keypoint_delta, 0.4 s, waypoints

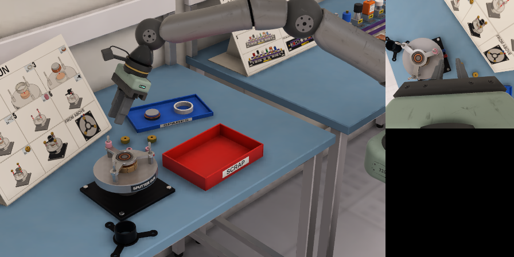R -204 793 1395, -42 88 -23, -48 0 88, 29. Base. Camera 1810, -1 51 86, 100 2 0

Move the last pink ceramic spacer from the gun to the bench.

R485501446503502499501502498 B500500500
